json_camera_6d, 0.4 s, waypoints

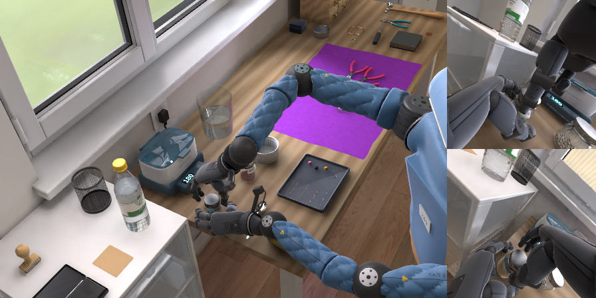R -34 137 1389, 10 74 67, -92 -19 35, 57, tips 17 10 123, 27 84 124, 6 83 125, -13 40 66. L -29 173 1421, -29 -21 93, 92 -31 22, 65, tips 17 -6 123, 27 -88 125, 6 -87 125, -13 -40 67. Camera 1847, -10 -74 -66
{"right": {"position": [-0.034, 0.137, 1.389], "rotation": [-0.389, 0.647, -0.656, -0.916, -0.195, 0.351], "gripper": 0.057, "thumb": [0.017, 0.010, 0.123], "index": [0.027, 0.084, 0.124], "middle": [0.006, 0.083, 0.125], "ring": [-0.013, 0.040, 0.066]}, "left": {"position": [-0.029, 0.173, 1.421], "rotation": [-0.248, -0.927, -0.281, 0.924, -0.313, 0.219], "gripper": 0.065, "thumb": [0.017, -0.006, 0.123], "index": [0.027, -0.088, 0.125], "middle": [0.006, -0.087, 0.125], "ring": [-0.013, -0.040, 0.067]}}

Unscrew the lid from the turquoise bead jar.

{"right": {"position": [-0.034, 0.138, 1.389], "rotation": [-0.388, 0.647, -0.657, -0.916, -0.194, 0.350], "gripper": 0.048, "thumb": [0.017, 0.015, 0.123], "index": [0.026, 0.079, 0.124], "middle": [0.006, 0.078, 0.125], "ring": [-0.013, 0.040, 0.066]}, "left": {"position": [-0.029, 0.172, 1.420], "rotation": [-0.249, -0.927, -0.282, 0.923, -0.315, 0.222], "gripper": 0.057, "thumb": [0.017, -0.011, 0.123], "index": [0.027, -0.085, 0.125], "middle": [0.006, -0.082, 0.125], "ring": [-0.013, -0.040, 0.066]}}
